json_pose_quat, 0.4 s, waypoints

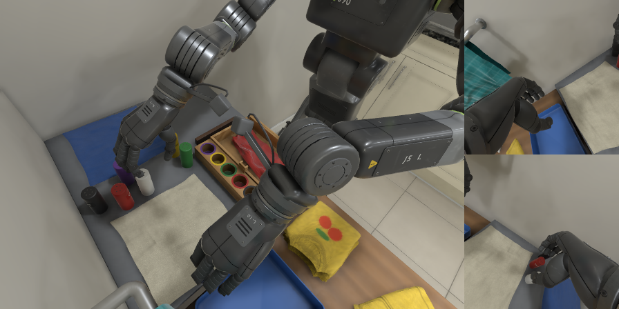R 674 -50 208, 7 0 -100, 100 -7 7, 49, tips 15 15 124, 21 79 125, 4 79 125, -13 80 122, -28 82 110. L 689 172 208, 1 -4 -100, -100 7 -2, 50, tips 15 -15 124, 21 -79 125, 4 -79 125, -13 -79 122, -27 -81 109. Base. Camera 782 243 608, -48 -40 -78, -71 70 8
{"right": {"position": [0.674, -0.050, 0.208], "rotation": [0.025, 0.730, 0.683, 0.024], "gripper": 0.049, "thumb": [0.015, 0.015, 0.124], "index": [0.021, 0.079, 0.125], "middle": [0.004, 0.079, 0.125], "ring": [-0.013, 0.080, 0.122], "little": [-0.028, 0.082, 0.110]}, "left": {"position": [0.689, 0.172, 0.208], "rotation": [0.007, 0.683, -0.730, 0.017], "gripper": 0.050, "thumb": [0.015, -0.015, 0.124], "index": [0.021, -0.079, 0.125], "middle": [0.004, -0.079, 0.125], "ring": [-0.013, -0.079, 0.122], "little": [-0.027, -0.081, 0.109]}, "base": [0.000, 0.000, 0.000]}

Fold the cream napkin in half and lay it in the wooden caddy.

{"right": {"position": [0.674, -0.050, 0.098], "rotation": [0.024, 0.730, 0.683, 0.022], "ring": [-0.013, 0.079, 0.122], "little": [-0.028, 0.081, 0.110]}, "left": {"position": [0.689, 0.172, 0.098]}}
